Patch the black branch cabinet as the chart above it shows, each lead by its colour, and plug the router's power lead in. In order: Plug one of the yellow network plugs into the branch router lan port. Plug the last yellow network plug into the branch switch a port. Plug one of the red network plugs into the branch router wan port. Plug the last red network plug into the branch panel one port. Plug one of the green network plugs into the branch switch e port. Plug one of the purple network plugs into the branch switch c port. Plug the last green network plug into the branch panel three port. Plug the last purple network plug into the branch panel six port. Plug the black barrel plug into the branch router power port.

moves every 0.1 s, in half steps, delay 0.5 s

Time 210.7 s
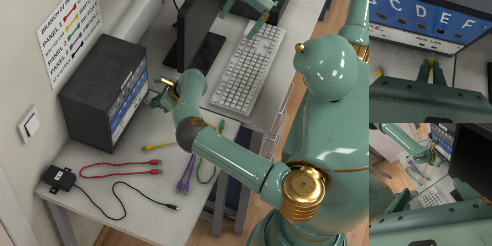C554 R545806561445567450433500575110e647777592 L480868535439576524538501592013e512799455

L480498507
L479498509
L480498507
L486498504
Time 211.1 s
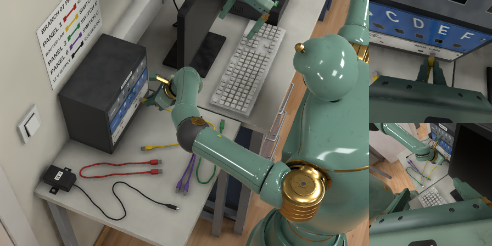C554 R545806561445567450433500575110e647777592 L475867537439576524538501593013e512801456

L490498501
L496498500
L499498497
L504498497502500501500
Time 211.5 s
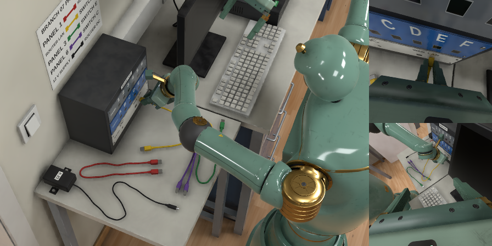C554 R545806561444567450433500575110e647777592 L473867538440576524538501593013e514802457

L505498496
hold
hold
L504498497500498500514
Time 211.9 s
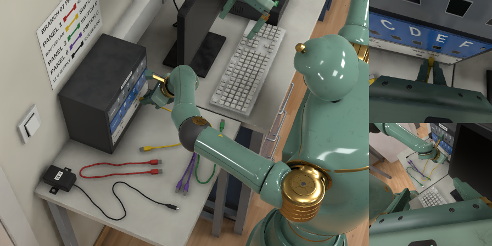C554 R545806561445567450433500575110e647777592 L473867538440576524538501593013e513802457

L504498497500498500509
L504498497
hold
L503498499
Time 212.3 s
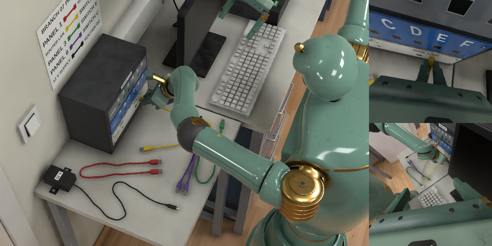C554 R544806561445567450433500575110e647777592 L473867538439575525538500592013e513801456

L513484493
L524470486
L532464470500492500500
L537466452500480500500
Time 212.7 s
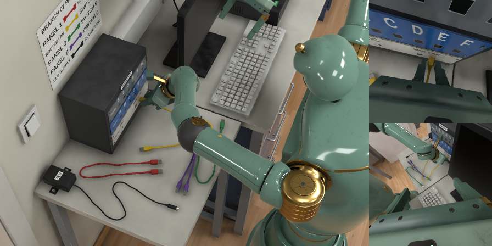C554 R545806561445567450433500575110e647777592 L474867538439575524537500593022e513801456

L532480440500472500500
L525494432498466499500
L523500428498462499500
L521502427500462500500
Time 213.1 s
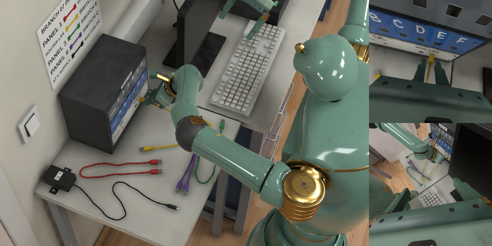C554 R545806561445567450433500575110e647777592 L477863536439575524537500593022e511798455

L521504427500462500500
L519510426500462500500
L513530434498466499500
L503548445498472499500
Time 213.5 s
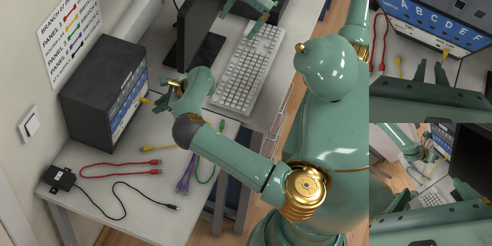C554 R545806561445567450433500575110e647777592 L484859522435575510516500599022e509790451

L494548465500484500500
L492538485500494500500
L496520495
L500506500
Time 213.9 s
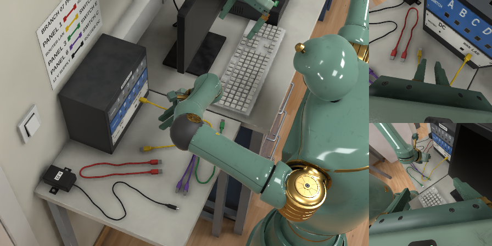C554 R545806561445567450433500575110e647777592 L489861507434575493489499599022e508787449

hold
hold
L487508495
L473516492500504500500
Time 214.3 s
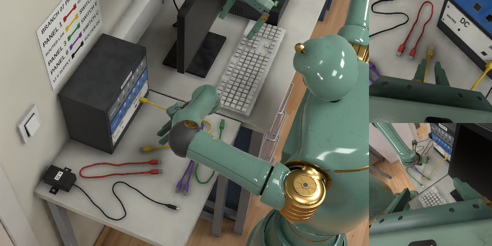C554 R544806561445567450433500575110e647777592 L487871501436575486478500598022e507793448

L465522490
L463524489500504500500
L471522491500504500500
L481520494
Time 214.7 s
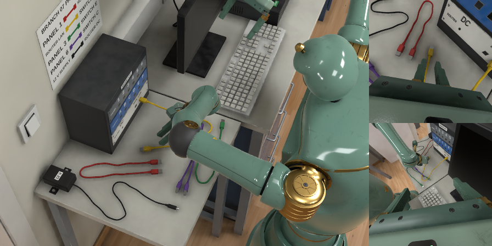C554 R545806561445567450433500575110e647777592 L487871501436575486479500598022e507794448

L486518497
L490516497
L496510498
hold
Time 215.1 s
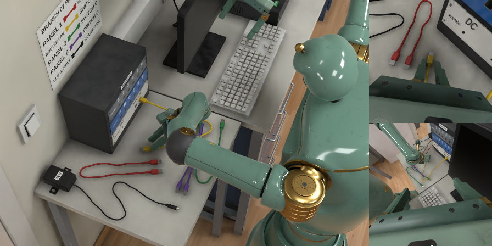C554 R544806561445567450433500575110e647777592 L479876499436575488481500598022e505797445

L498504499
L498504499500500500478
hold
hold
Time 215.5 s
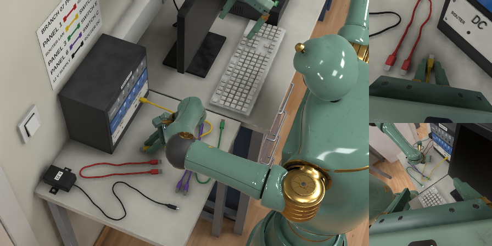C554 R545806561445567450433500575110e647777592 L477880498435575488482500598022e505801444

hold
hold
hold
hold
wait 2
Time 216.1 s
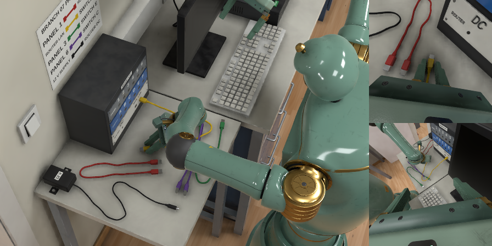C554 R545806561445567450433500575110e647777592 L477880498435575488482499598022e505801444

hold
hold
hold
L499486497498500499500
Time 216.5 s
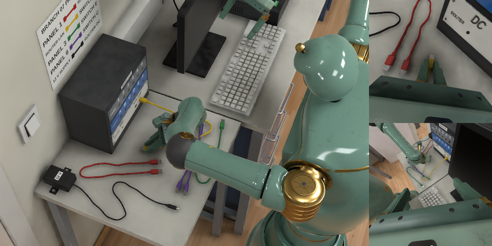C554 R545806561445567450433500575110e647777592 L477880499435575489482499598013e505801444

L499466497498502499500
L499444502501510498500
L498432504500518500500e490442476
L497434505500526500500
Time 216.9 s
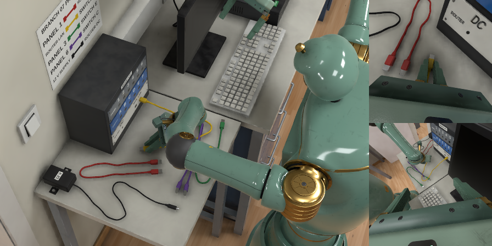C554 R545806561445567450433500575110e647777592 L477880499435575489482499598013e505801444

L496444507498532499500
L495452509498534499500
L496458507500534500500
L493462508500534500500
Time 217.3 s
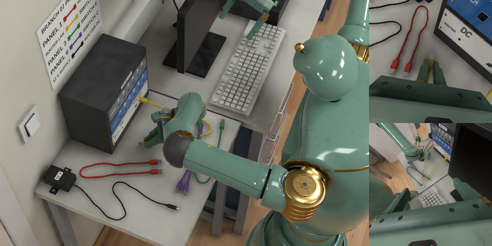C554 R544806561445567450433500575110e647777592 L476871499435575492487500599013e504796442

L489464512501534498500
L474472518501530498500
L464482519500526500500
L463492518500516500500
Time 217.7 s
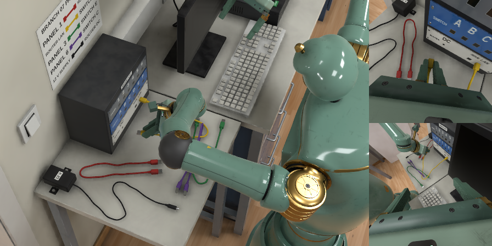C554 R544806561445567450433500575110e647777592 L475859500435575507512500599013e501785434

L469500515
L483504507
L495500502
hold
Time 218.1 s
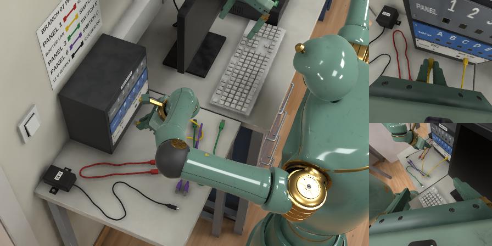C554 R545806561445567450433500575110e647777592 L471852504439576523535500594013e500782426

hold
hold
hold
L493498505503500499500
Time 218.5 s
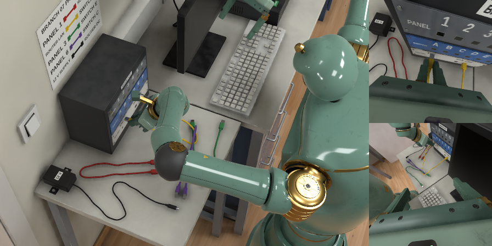C554 R544806561445567450433500575110e647777592 L466852506440576526540500592013e499784425

L483496511504500497500
L481496510
L484498509
L485498508
L485498506
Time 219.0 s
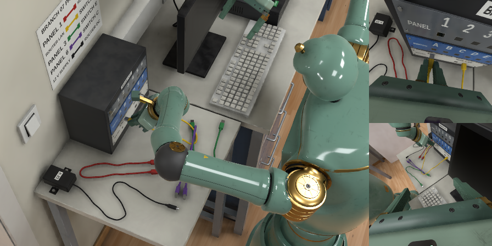C554 R544806561445567450433500575110e647777592 L466852506440576526540500592013e499784425

L482498508
L480498507
L480498507
L488498505
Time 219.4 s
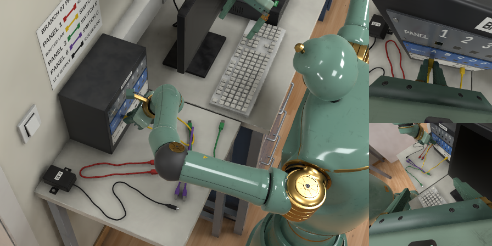C554 R544806561445567450433500575110e647777592 L462852508441576527539498592013e499785426

L492498502
L498498499
L504498497
L506498497
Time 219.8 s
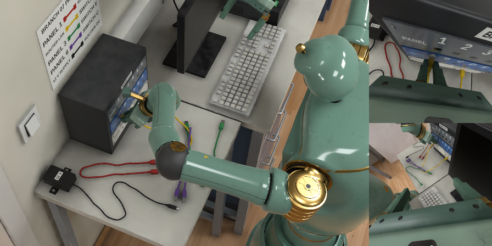C554 R545806561444567450433500575110e647777592 L459852509442577527539498592013e499786427

L506498497
hold
hold
hold
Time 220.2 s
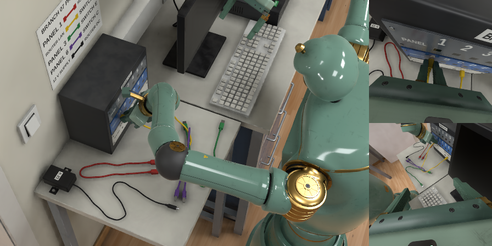C554 R545806561445567450433500575110e647777592 L459852509441576527539498592013e499786427

L506498497500500500515
L506498497500500500509
hold
hold
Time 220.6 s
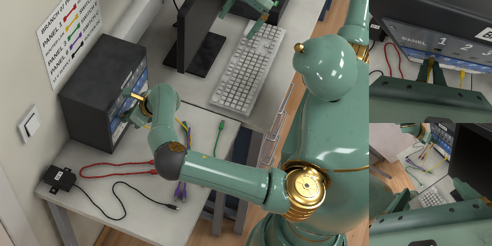C554 R544806561445567450433500575110e647777592 L459852509440576527539498592013e499786426

L506492497
L518476492
L527468483498510499500e500468475
L530470478499528497500e495474450
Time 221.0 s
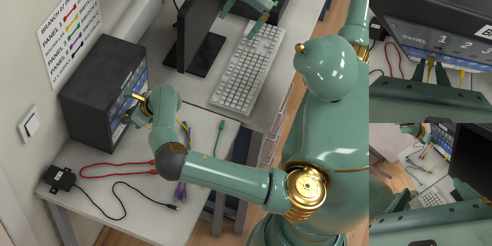C554 R545806561445567450433500575110e647777592 L460852509440575527539498592022e499786426

L522482476499544497500e492488430
L512500474497554496500
L506512476497560496500
L505516478499562497500
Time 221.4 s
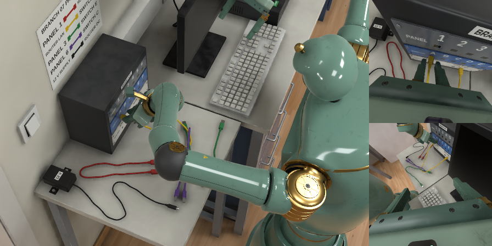C554 R544806561445567450433500575110e647777592 L463848508441576528541498591022e499784425

L503516477498562499500
L504516475496562498500
L504514475498562499500
L504512475498562499500
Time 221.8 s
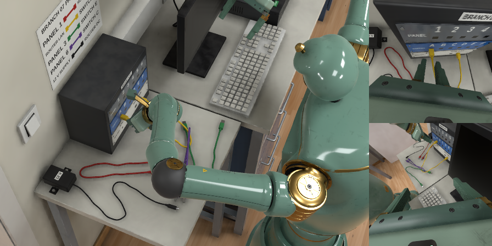C554 R545806561445567450433500575110e647777592 L467846503454577545569499572022e498781412

L505514473499562497500
L506514472499564497500
L507514470498564499500
L505512469497562501500
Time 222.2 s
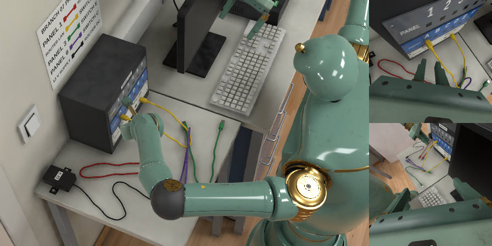C554 R545806561445567450433500575110e647777592 L468849498480578559594499533022e498785400

L505512469497562501500
L505514469497564501500
L504512468499564502500
L503512465499562502500
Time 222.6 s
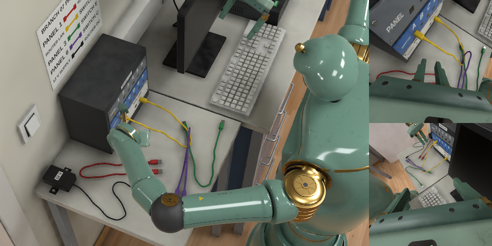C554 R544806561445567450433500575110e647777592 L469852492509579561599499487022e498793396

L502516462496562503500
L502520462496564503500
L506530467496560503500
L511548472498552504500
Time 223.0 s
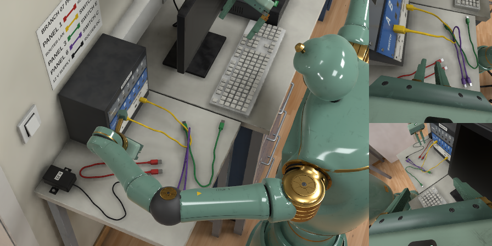C554 R544806561445567450433500575110e647777592 L470855485535580549582499443022e497797402

L513556480498540504500
L515550490497520501500
L511532497497506501500
L504514500499502502500
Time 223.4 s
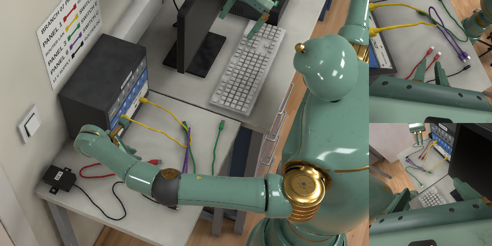C554 R544806561445567450433500575110e647777592 L471859477552580529548500412022e497799416

hold
hold
hold
L514508503
